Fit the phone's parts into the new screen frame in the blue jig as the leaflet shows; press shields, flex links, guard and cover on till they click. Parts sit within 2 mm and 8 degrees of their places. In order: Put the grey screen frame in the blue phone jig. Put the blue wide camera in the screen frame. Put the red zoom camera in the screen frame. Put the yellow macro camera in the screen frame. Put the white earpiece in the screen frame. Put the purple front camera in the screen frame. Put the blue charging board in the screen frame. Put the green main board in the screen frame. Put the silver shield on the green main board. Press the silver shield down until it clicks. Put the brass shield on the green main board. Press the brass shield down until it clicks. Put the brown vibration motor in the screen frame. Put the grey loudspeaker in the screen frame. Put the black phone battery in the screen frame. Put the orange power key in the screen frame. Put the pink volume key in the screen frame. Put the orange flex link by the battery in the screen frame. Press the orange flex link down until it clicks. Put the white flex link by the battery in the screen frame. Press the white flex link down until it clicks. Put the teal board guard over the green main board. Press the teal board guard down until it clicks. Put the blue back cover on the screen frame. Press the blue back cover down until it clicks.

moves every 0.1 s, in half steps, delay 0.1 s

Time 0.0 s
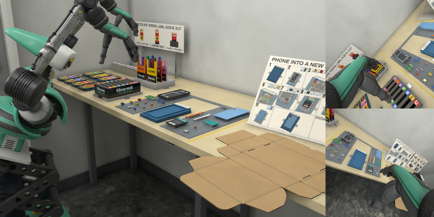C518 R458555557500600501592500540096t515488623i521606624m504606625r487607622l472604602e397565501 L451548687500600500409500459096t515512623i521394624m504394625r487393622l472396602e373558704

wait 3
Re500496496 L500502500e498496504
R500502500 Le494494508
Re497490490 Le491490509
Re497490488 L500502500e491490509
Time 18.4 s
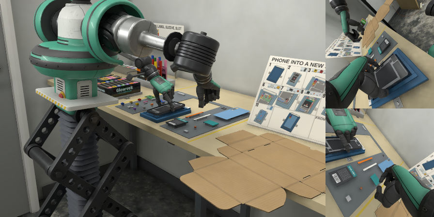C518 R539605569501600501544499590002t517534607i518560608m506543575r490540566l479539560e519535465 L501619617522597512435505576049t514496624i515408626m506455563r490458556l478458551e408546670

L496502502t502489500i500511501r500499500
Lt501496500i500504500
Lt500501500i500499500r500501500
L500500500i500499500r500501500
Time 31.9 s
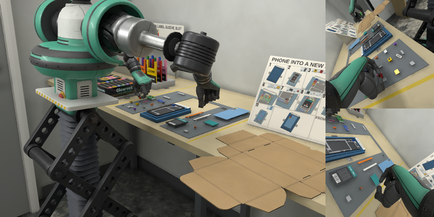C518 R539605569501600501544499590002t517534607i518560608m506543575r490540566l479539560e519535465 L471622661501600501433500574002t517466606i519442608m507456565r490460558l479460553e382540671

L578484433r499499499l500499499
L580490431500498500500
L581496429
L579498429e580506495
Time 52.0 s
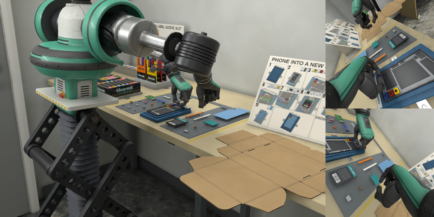C518 R539605569501600501544499590002t517534607i518560608m506543575r490540566l479539560e519535465 L519621623500600500432500573000t518465606i519445608m506456565r490459558l479459552e429545663

hold
hold
hold
L500506502
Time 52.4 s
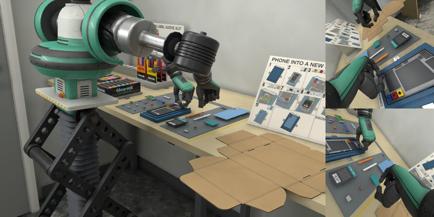C518 R539605569501600501544499590002t517534607i518560608m506543575r490540566l479539560e519535465 L520621623500600500432500573000t518465606i519445608m506456565r490459558l479459552e430545663

L500512502t500497499i500502499r499499499
L500512502t500499500i500501500r500499500
Lt500501500i500499500r500501500
L500500500t500502500r500501500
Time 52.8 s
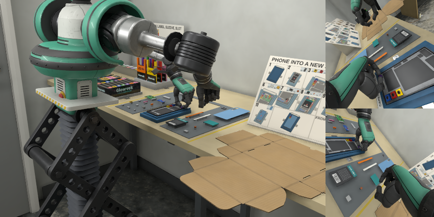C518 R539605569501600501544499590002t517534607i518560608m506543575r490540566l479539560e519535465 L520623624500600501432500573000t518465606i519445608m506456565r490458558l479459552e430546663

Lt500503500i500497500
Lt500501500i500496500m500501504r500500502l500501502
Li499497500m500500506l500500503
L498498500m500500506r500501506l500501504
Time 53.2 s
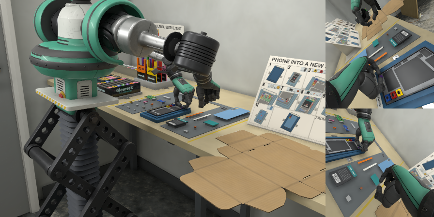C518 R539605569501600501544499590002t517534607i518560608m506543575r490540566l479539560e519535465 L520623624500600501432500573003t518466606i519441608m506456568r490459559l478459554e430546663

L496486504m500500505l500501502
L491472511t500503500i500497500m500500502r500500504l500500502
L478464533t499508501i499491500m500500502r500500502l500500502
L460468556t498511500i498487500m500500502r500500502
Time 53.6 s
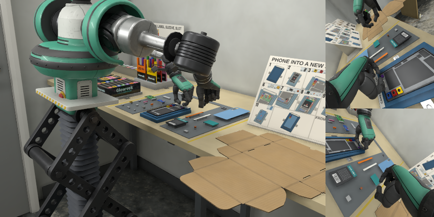C518 R539605569501600501544499590002t517534607i518560608m506543575r490540566l479539560e519535465 L518619625500600501432500573005t518468606i518439608m506456572r490460564l478460556e428545664

L449480571t498512500i498486500e440484528
L445490577500502500500t498510501l500500501e440488524
L445500577t500506501l501501502e443496518
L445508577e445502515
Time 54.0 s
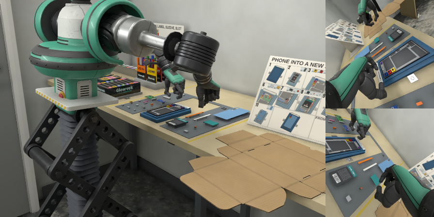C518 R539605569501600501544499590002t517534607i518560608m506543575r490540566l479539560e519535465 L507616641501600501433500574028t515482607i516423608m506456574r490460566l478460558e414542670

L449514575
L452520569500502502500
L463524552
L476524535
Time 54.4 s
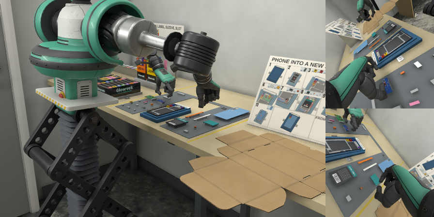C518 R539605569501600501544499590002t517534607i518560608m506543575r490540566l479539560e519535465 L497620655500600501433500574028t516483607i516423608m506456574r490460566l479461559e405543671

L489514517
hold
L500500500500500500500
hold
hold
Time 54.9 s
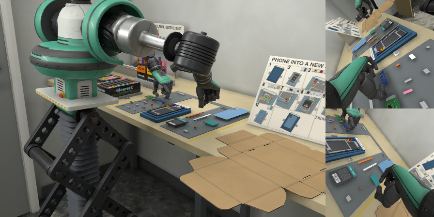C518 R539605569501600501544499590002t517534607i518560608m506543575r490540566l479539560e519535465 L495622657500600501433500574028t516483607i516423608m506456574r490460566l479461559e404544671

L500510500500504500500
L500522500500508500500
L500524500500508500500
L500516500
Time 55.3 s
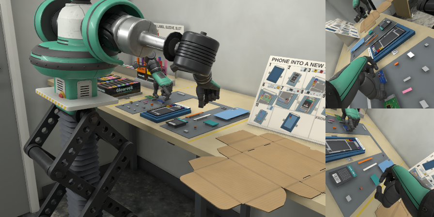C518 R539605569501600501544499590002t517534607i518560608m506543575r490540566l479539560e519535465 L495624657500600500436500577028t516483607i516423608m506456574r490460566l479461559e405546671

hold
L500502500
Lt500496500i500503500
Lt501494500i501505500
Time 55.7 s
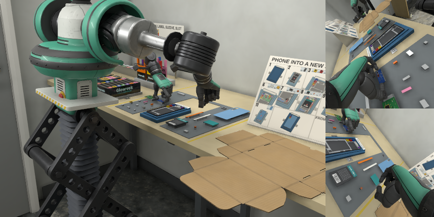C518 R539605569501600501544499590002t517534607i518560608m506543575r490540566l479539560e519535465 L495626657500600501437500577028t516483607i516423608m506456574r490460566l479461559e406547670

Li501505500
Lt500499500
Lt499500499i500502499m500500499
Lt499498498i500504498m500500497r500500497l500500497
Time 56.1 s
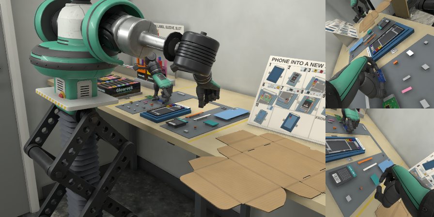C518 R539605569501600501544499590002t517534607i518560608m506543575r490540566l479539560e519535465 L495626657500600501437500577024t516480607i517426608m506456574r490460566l479461559e406547670

hold
Lt501495499i501505499m500500497r500500497
Lm500500497r500500497l501499498
Lm500500497r500500497l501499498
